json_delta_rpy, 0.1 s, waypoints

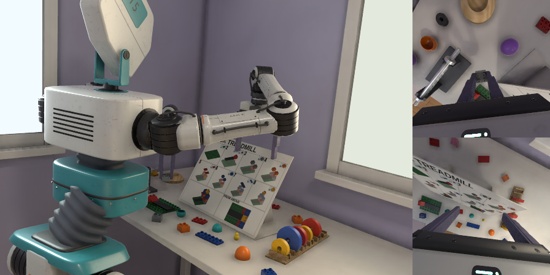R 474 -284 264, 0 0 -100, 0 -100 0, 128. L 501 119 82, 1 0 -100, 60 -80 0, 31. Base. Camera -829 -948 584, 82 54 -19, 57 -82 7

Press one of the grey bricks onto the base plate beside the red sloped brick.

{"left": {"position": {"x": -66.4, "y": -30.5, "z": -5.2}, "rotation": {"roll": 0.2, "pitch": 0.6, "yaw": -42.9}, "grip": 0.00}, "base": {"forward": 0.0, "left": 0.1, "turn_left": 0.0}}
